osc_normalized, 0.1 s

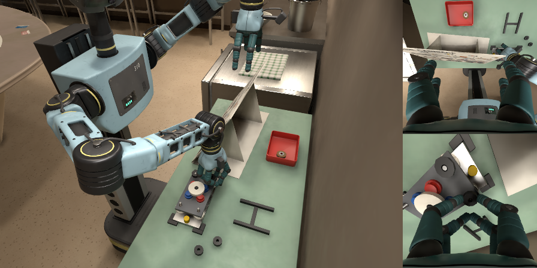R 461 -124 65, 8 -6 -100, 57 82 0, 19, tips 18 -17 131, 19 18 131, -19 6 127, -19 -6 127. L 491 89 402, 0 0 -100, 0 -100 0, 112, tips 19 66 131, 19 -66 131, -19 -66 131, -19 66 131. Base. Camera 640 -609 729, -30 68 -67, 93 37 -5

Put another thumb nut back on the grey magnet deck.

[0.000, 0.000, 0.000, 0.000, 0.000, 0.000, 0.92, 0.000, 0.000, 0.000, 0.000, 0.000, 0.000, 0.000, 0.000, 0.000, 0.000, 0.000, 0.000, 0.000, 0.000, 0.000, 0.000, 0.000, 0.000, -1.00, 0.000, 0.000, 0.000, 0.000, 0.000, 0.000, 0.000, 0.000, 0.000, 0.000, 0.000, 0.000, 0.000, 0.000, 0.000]
